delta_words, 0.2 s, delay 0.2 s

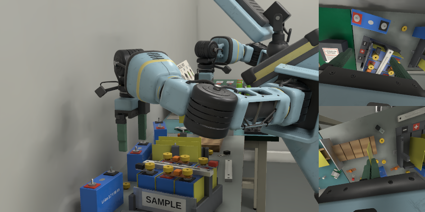R 180 313 1728, 0 100 0, -21 0 -98, 1. L -75 307 1138, 0 100 0, 37 0 93, 110. Base. Camera 511, 0 18 98, 100 2 0

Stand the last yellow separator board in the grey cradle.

R left 43 up 25 near 88 tipaway 0 open 2 L right 0 B500500500
